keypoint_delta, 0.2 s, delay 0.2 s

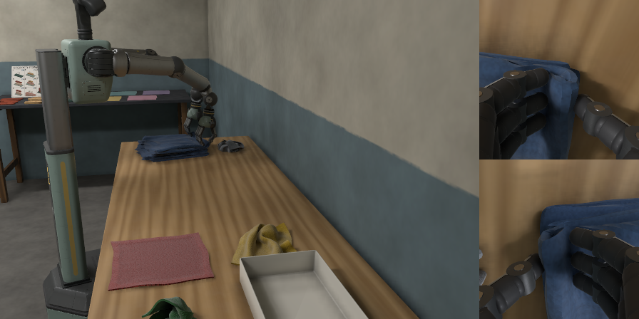R -185 607 2317, -13 99 -6, -91 -14 -40, 21, tips 0 -20 145, 23 18 147, 0 18 146, -23 19 147. L -269 603 2516, -12 99 -5, 90 14 40, 21, tips 0 21 145, 23 -18 147, 0 -18 146, -23 -18 147. Base. Camera 674, 0 29 96, 100 0 0

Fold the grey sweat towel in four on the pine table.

R504489502509501503492499496t500496500i500504500m500504500r500503500 L503489502509502503493500496t500503500i500496500m500496500r500496500 B500500500
